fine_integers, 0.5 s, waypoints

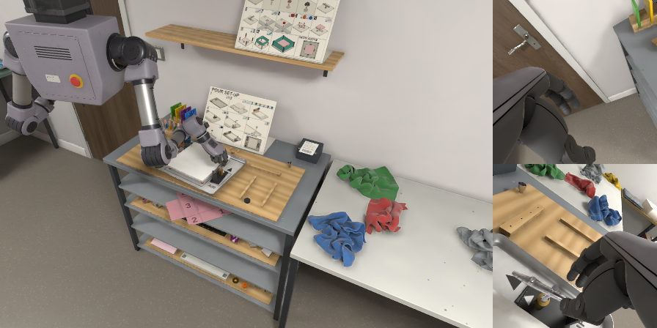R 200 -446 113, 6 -4 -100, -26 -96 2, 24, tips 15 27 124, 22 66 125, 5 66 125, -11 40 66, -27 37 59. L 380 329 251, -9 0 -100, -100 0 9, 57, tips 15 -11 124, 24 -82 125, 5 -83 126, -11 -40 66, -27 -38 60. Base. Camera -936 -788 1019, 78 14 -61, 20 -98 2
20035,-44607,11323,30803,-4129,1062,2403,1516,2730,12438,2221,6640,12494,500,6627,12527,-1128,3973,6559,-2701,3741,5911,37999,32936,25123,21720,-21788,-998,5672,1528,-1084,12430,2371,-8230,12522,500,-8282,12564,-1130,-3991,6568,-2702,-3751,5959,0,0,0

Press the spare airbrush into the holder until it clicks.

20101,-44571,12479,30807,-4127,1034,2417,1528,2740,12439,2233,6693,12545,500,6554,12528,-1156,4026,6548,-2730,3757,5902,37995,32934,25123,21723,-21789,-1002,5667,1535,-1025,12431,2399,-8178,12523,500,-8296,12565,-1136,-3990,6578,-2704,-3750,5967,-2,-13,0
